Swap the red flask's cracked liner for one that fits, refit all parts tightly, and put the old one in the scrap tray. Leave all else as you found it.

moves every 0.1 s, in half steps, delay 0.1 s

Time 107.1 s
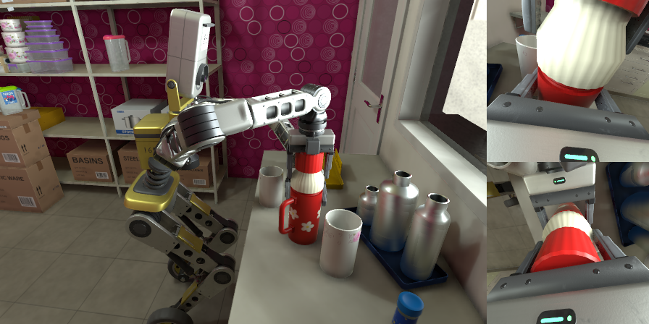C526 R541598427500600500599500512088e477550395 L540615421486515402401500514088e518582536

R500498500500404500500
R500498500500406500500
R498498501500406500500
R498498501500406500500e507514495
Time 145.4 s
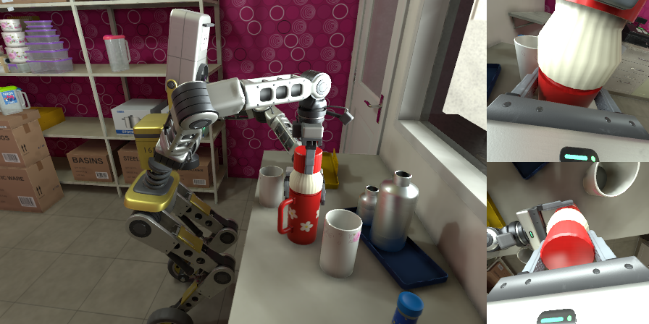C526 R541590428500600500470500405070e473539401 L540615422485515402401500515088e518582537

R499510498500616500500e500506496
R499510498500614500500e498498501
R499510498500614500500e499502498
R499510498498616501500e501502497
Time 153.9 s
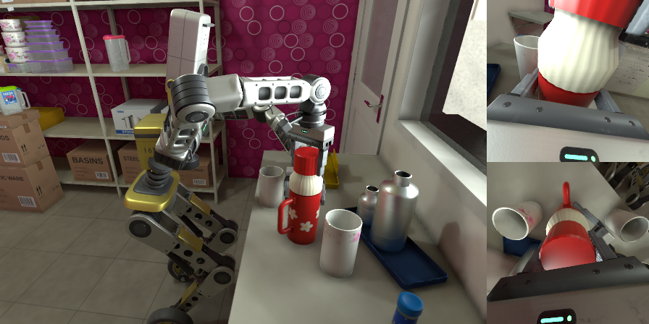C526 R541592427500600501432500573074e472536404 L540615422485515402401500515088e518582537

hold
hold
R500500500498474501500e505510491
R500500500498430501500
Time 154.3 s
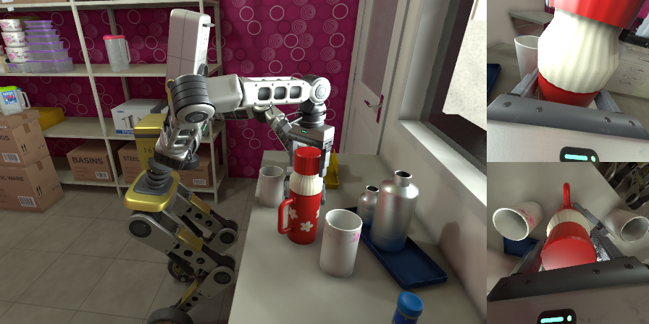C526 R541592427500600500427500568086e472537403 L540615422485515402401500515088e518582537

R500500500500398500500
R500500500500388500500
R500500500500386500500e510526483
R500502500501386502500
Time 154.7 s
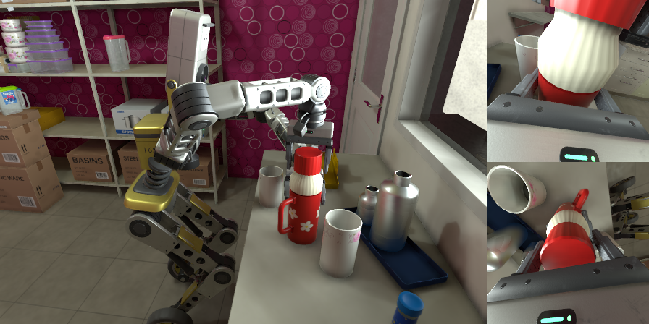C526 R541592427500600500400500497086e474542399 L540615422485515402401500515088e518582537

R500500500500388500500
R500500500500388500500
R500500500500386500500e508522488
R500500500500386500500
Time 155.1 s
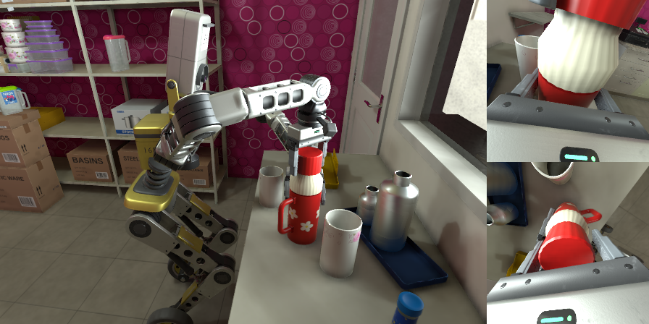C526 R541592427500600500435500424086e476546397 L540615422485515402401500515088e518582537

R500500500500388500500
R500500500500388500500e507518491
R500500500500386500500
R500502500500386500500
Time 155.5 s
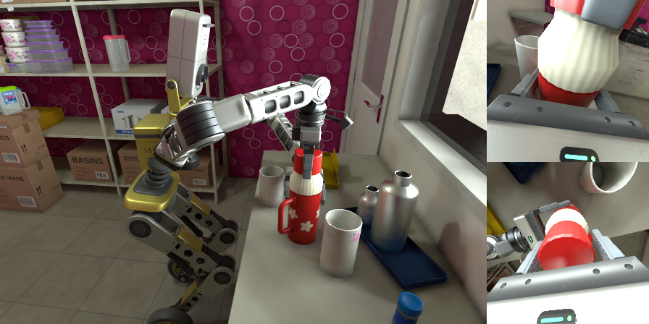C526 R541592427500600500501500400086e477550395 L540615422485515402401500515088e518582537

R500500500500386500500e508516492
R500500500500386500500
R500500500501388502500
R500500500500388500500
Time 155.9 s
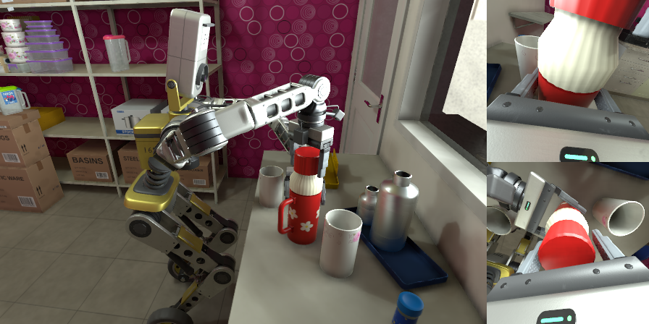C526 R541592427500600500575500434086e478552394 L540615422485515402401500515088e518582537

R500500500500386500500
R500500500500386500500
R500500500500386500500e499496503
R500500500500386500500
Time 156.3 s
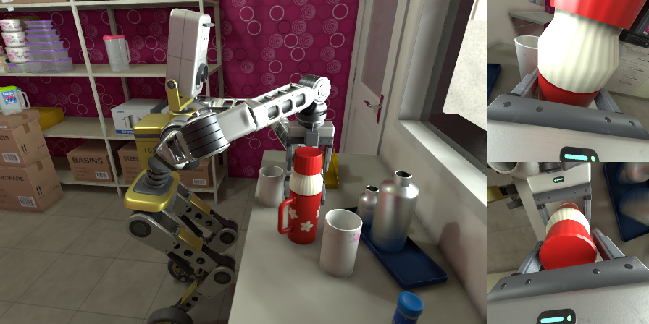C526 R541593427500600500598500521086e479553393 L540615422485515402401500515088e518582537

R498500501500388500500
R500500500500388500500e498496501
R500500500500412500500
R500498500500454500500
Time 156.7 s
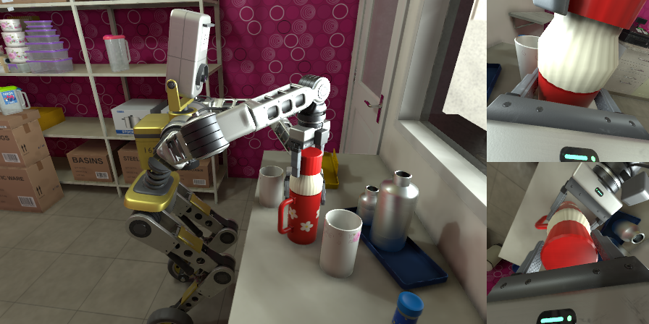C526 R541592427500600500556499583086e478552394 L540615422485515402401500515088e518582537

hold
hold
hold
R500502500500502500483
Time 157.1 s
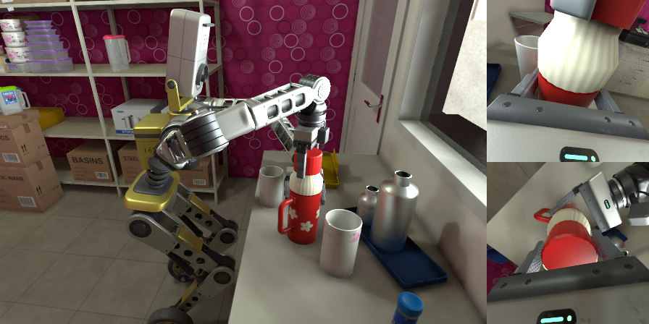C526 R541592427500600500551500586086e478553394 L540615422485515402401500515088e518582537

hold
hold
hold
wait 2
R499500498498524501500
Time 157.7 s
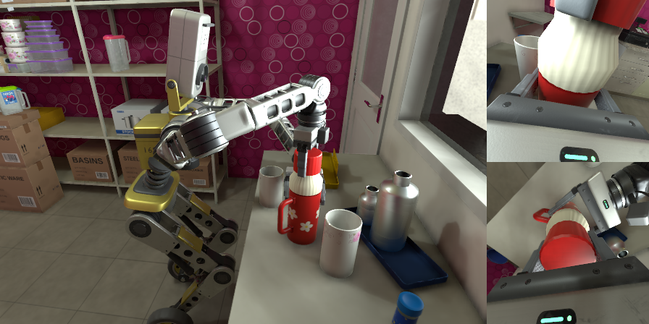C526 R541592427500600500553499585072e478553394 L540615422485515402401500515088e518582537

R499502498498568501500
R499502498500602500500
R499502498500614500500
R499502498500616500500e494486507
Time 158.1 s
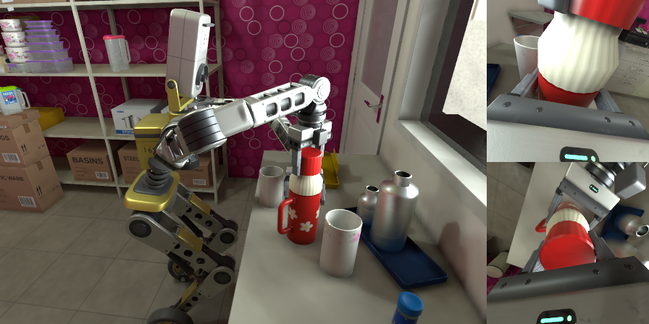C526 R541592427501600500592499539072e477550395 L540615422485515402401500515088e518582537

R500502500500614500500
R499502498500614500500
R500502500500614500500e497486508
R499502498500614500500
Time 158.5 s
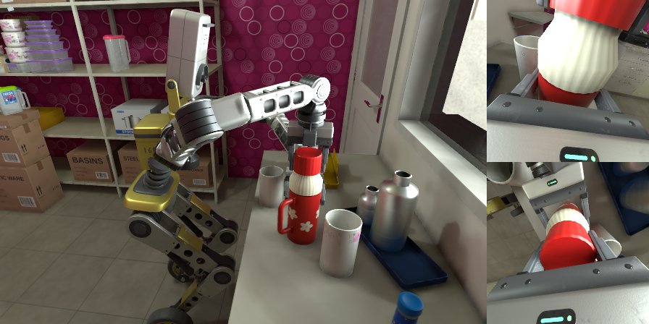C526 R541593427500600500591500458072e476546396 L540615422485515402401500515088e518582537

R499502498500614500500
R499502498500614500500
R500502500500614500500e494482511
R500502500500614500500
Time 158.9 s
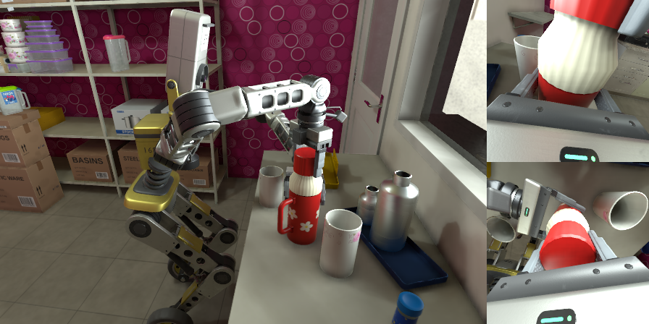C526 R540593427500600500520500402072e474542399 L540615422485515402401500515088e518582537

R500502500500614500500
R499502498500614500500e497490508
R499502498500612500500e500500500
R501502497500612500500e501504497
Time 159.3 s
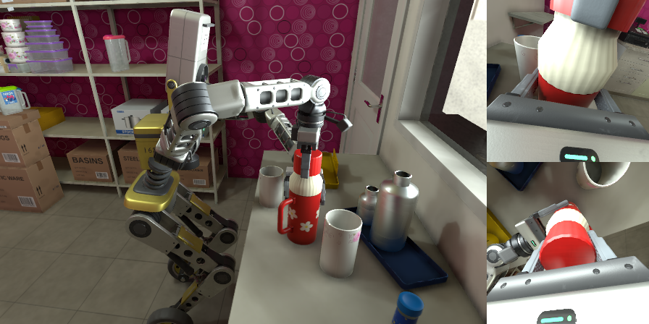C526 R540593427500600500450500413072e473540401 L540615422485515402401500515088e518582537

R502502499500614500500e501498502
R499502498500614500500e500500500
R499502498500614500500e499502498
R499502498500614500500e501502497
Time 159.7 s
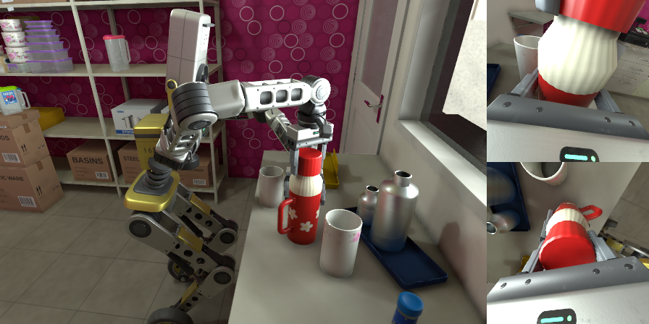C526 R540593427500600501402500479072e473540401 L540615422485515402401500515088e518582537

R501502497500614500500e502500499
R499502498498614501500e500500500
R499502498498614501500
R499502498500588500500
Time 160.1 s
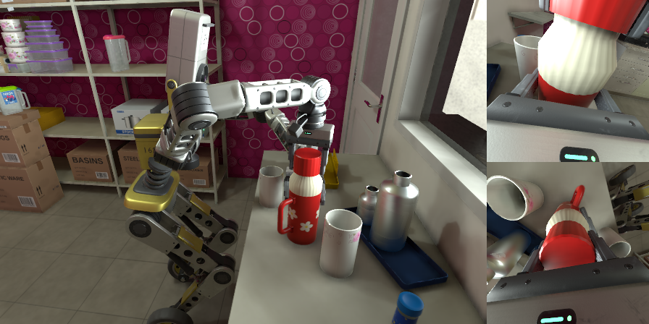C526 R541593428500600501424500565072e473539402 L540615422485515402401500515088e518582537

R499500498500544500500
hold
hold
R499500498498500501514
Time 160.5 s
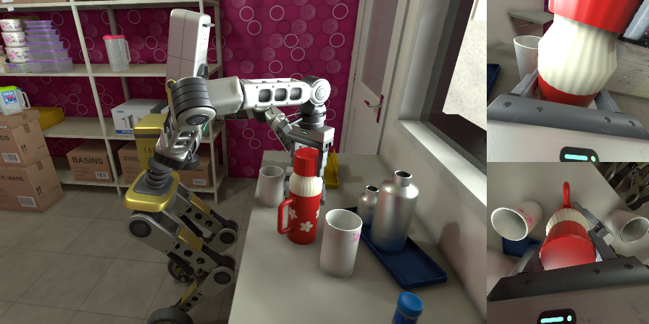C526 R541593427500600501431500573072e472538403 L540615422485515402401500515088e518582537

hold
hold
hold
R501500502500492500500
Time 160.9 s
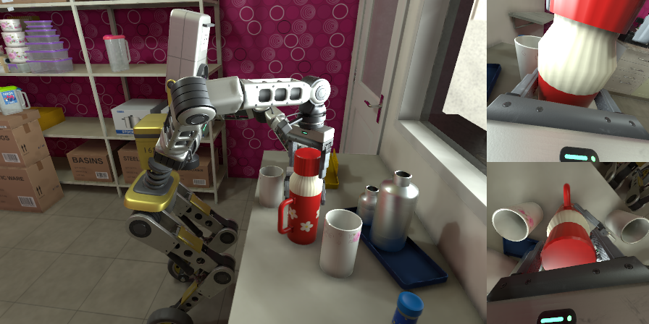C526 R540593427500600500432500573086e473537403 L540615422485515402401500515088e518582537

R501500502500456500500e503514488
R500500500500418500500
R499502498500398500500
R500500500500394500500
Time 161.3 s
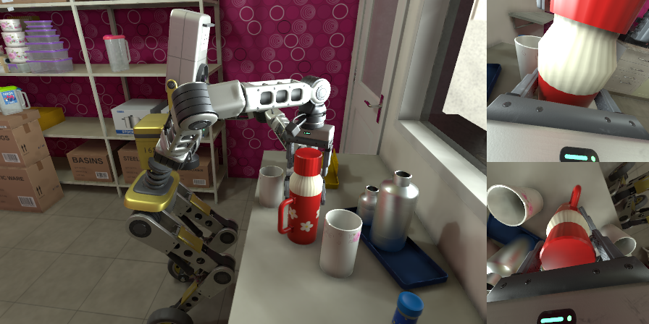C526 R540593427500600500402500522086e474541400 L540615422485515402401500515088e518582537

R500500500500394500500e508524483
R500500500500394500500
R500502500500394500500
R500500500500394500500
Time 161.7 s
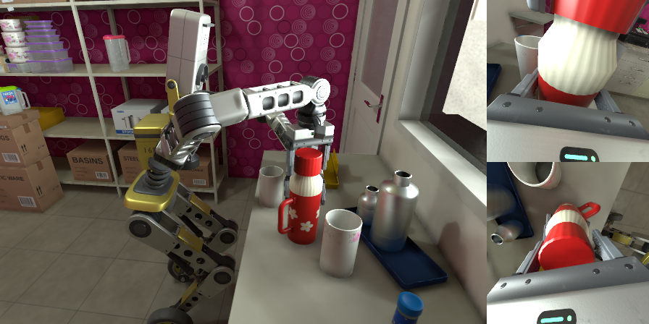C526 R540593427500600500411500455086e475545397 L540615422485515402401500515088e518582537

R500500500500394500500e509520490
R500500500500394500500
R502500499500394500500
R500500500500402500500e508516492
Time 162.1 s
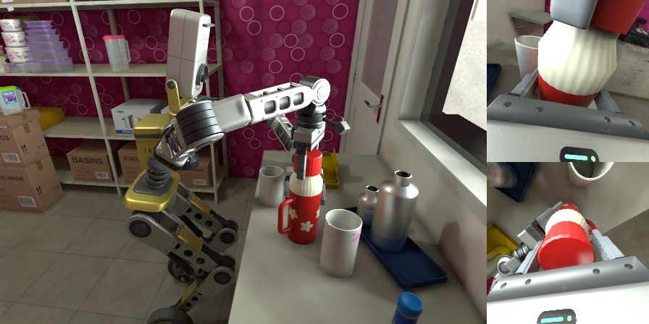C526 R541593427500600500477500403086e476548396 L540615422485515402401500515088e518582537

R500500500500438500500
R500500500500476500500
hold
hold
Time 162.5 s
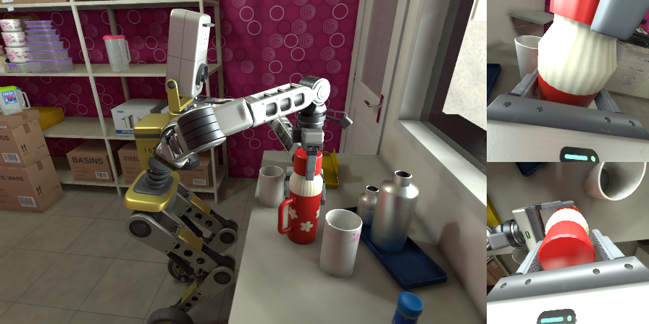C526 R541593427500600500495500400086e477550395 L540615422485515402401500515088e518582537

R500500500500502500483
hold
hold
R499500498
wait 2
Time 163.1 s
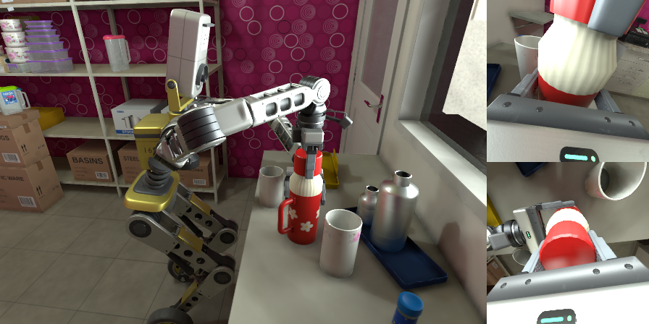C526 R541593427501600500495500400071e477550395 L540615422485515402401500515088e518582537

R499500498500506500500
R499502498500542500500
R499502498500580500500
R500502500501600502500e497486508
R502502499501606502500
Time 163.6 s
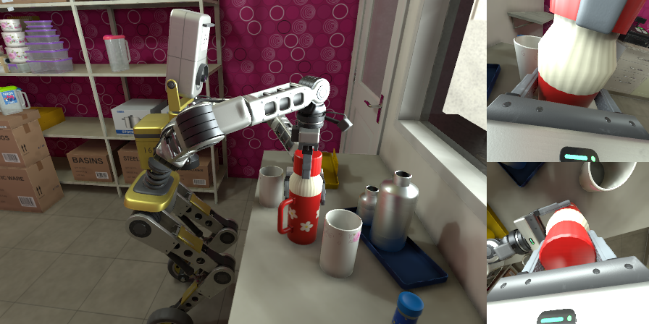C526 R540593428500600500452500412072e476548396 L539615422482515403402499518088e518582536

R501502497500612500500
R499502498500612500500e495486509
R501502502500592500500
R503502501500566500507
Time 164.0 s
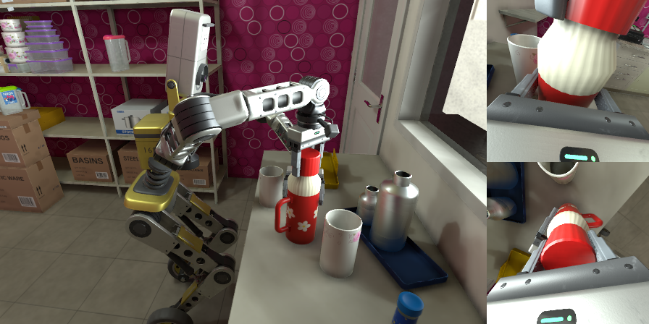C526 R540593427500600500411500455072e475545397 L538615423480515403402500521088e518582536

R503502501500550500500
R503500501500542500500
R501500502500526500500
hold
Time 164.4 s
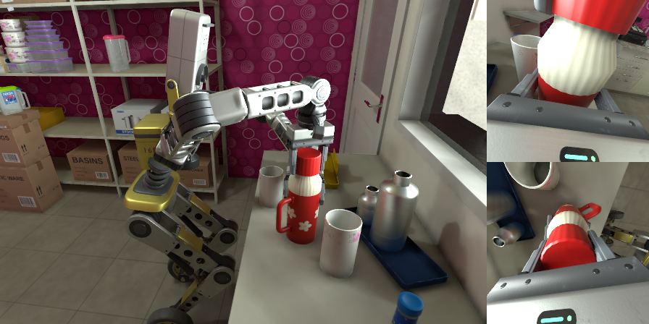C526 R540593427500600500402500480071e474544398 L539615423481515403402500519088e518582536

hold
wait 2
R501500502500514500490
R501500502500516500500
R501500502500518500500
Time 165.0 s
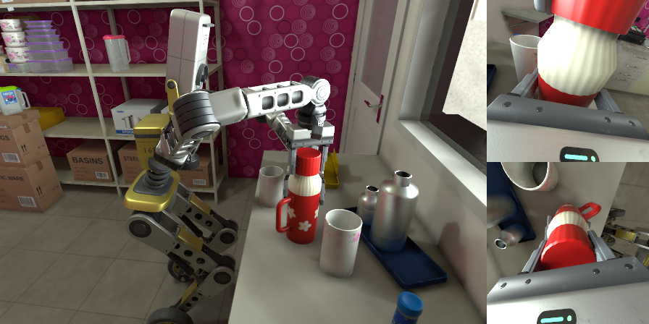C526 R540593427500600500402500482071e474543398 L539615423480515403402500520088e518582536

R501500502500522500500
hold
hold
hold
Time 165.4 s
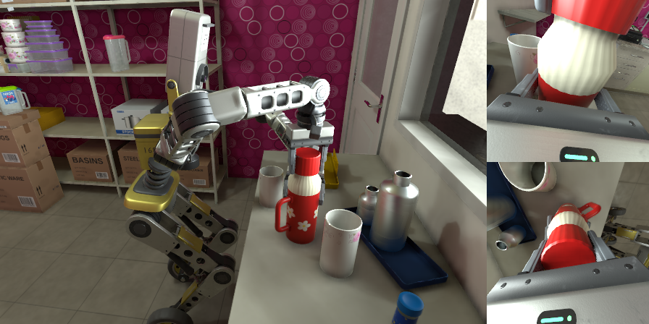C526 R540593427500600500401500484071e474543398 L539615423478515404402500522088e518582535

R503500501500518500539
hold
hold
hold
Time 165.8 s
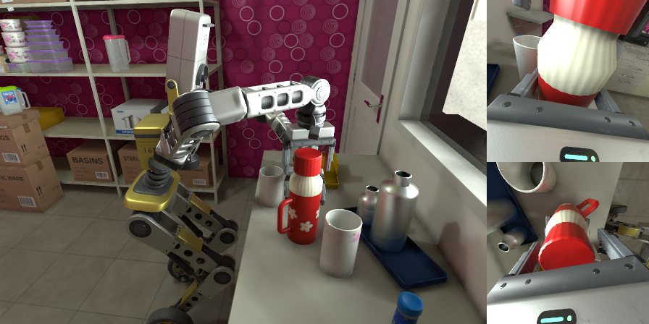C526 R540593427500600500401500489110e474543398 L540615422485515402401500515088e518582537

R500488500
R500470500
R500446500e501486513
R503424501e503482518
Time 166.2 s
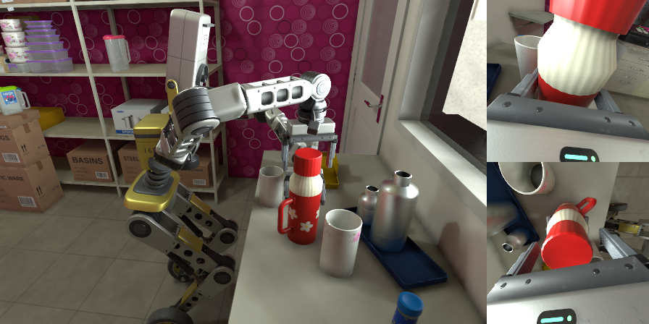C526 R540587427500600500400500492110e474541400 L540615422485515402401500515088e518582537

R502420490
R501430471
R500450459
R502472458
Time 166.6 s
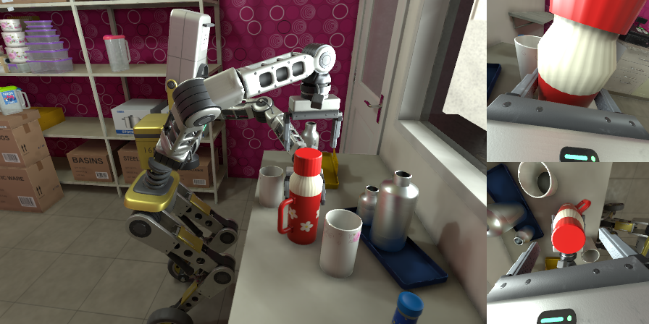C526 R541572421500600500400500492110e474538403 L540615422485515402401500515088e518582537

R502488469
R502496484
R500500496
hold
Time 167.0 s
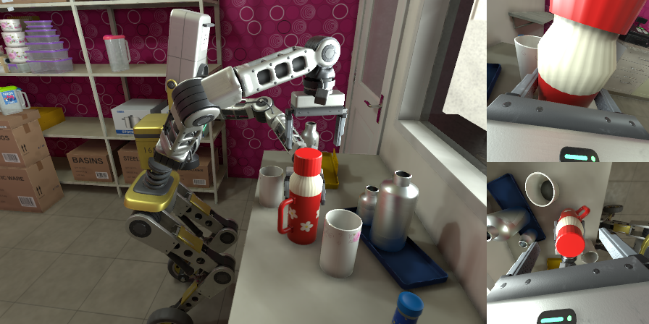C526 R541571418500600500400500492110e474538403 L540615422485515402401500515088e518582537

hold
L500488500
L503472501
L513446510500496500500
L526430520497492499500
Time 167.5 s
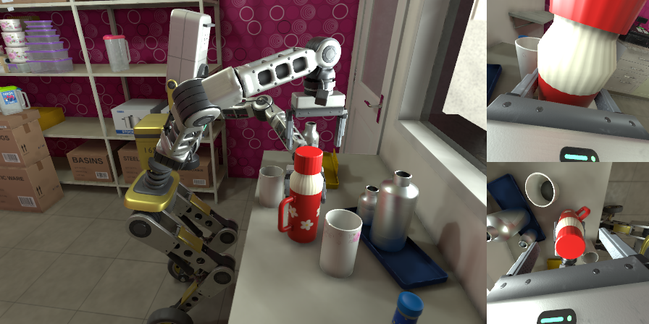C526 R541571418500600500400500492110e474538403 L541610423486516402401499514088e518578538

L542426532497488499500
L553432538498486501500
L563436545500484500500
L566444548500482500500
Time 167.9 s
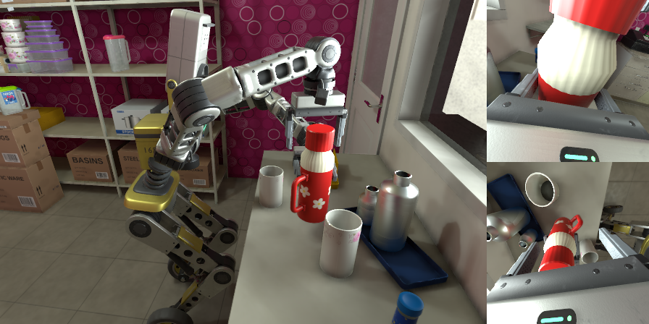C526 R541571418500600500400500492110e474538403 L552597430496516401400499504088e518568544

L569448551497480499500e500478537
L570450553497480499500e500480535
L571452555499480498500e497478529
L571454555500480500500
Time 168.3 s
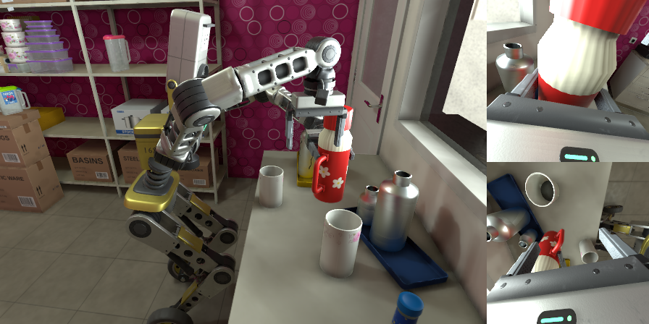C526 R541571418500600500400500492110e474538403 L569586443512516402401500487088e518563551

L569460555500480500500
L573462558497478499500
L572466563497478499500
L572472567500478500500
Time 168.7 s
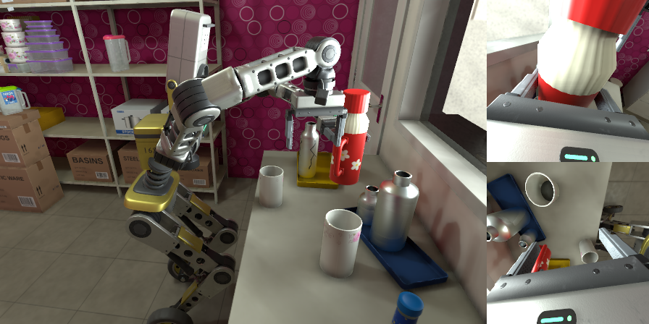C526 R541571418500600500400500492110e474538403 L582580454526516405403500474088e517559555

L570478568500478500500
L566486570499476498500
L566496574499476498500
L563502577500476500500
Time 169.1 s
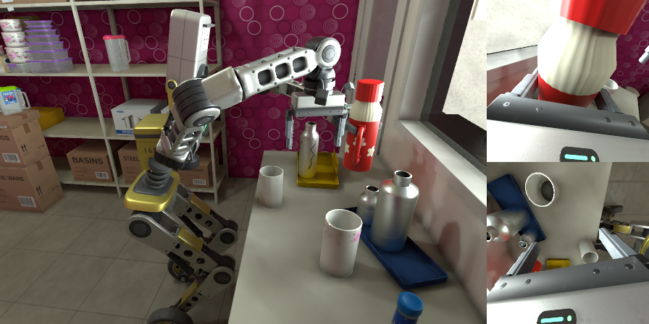C526 R541571418500600500400500492110e474538403 L599578470543516411410500456088e517558560

L561508578500476500500
L557516578499476498500
L553524580499476498500
L548530577498476501500
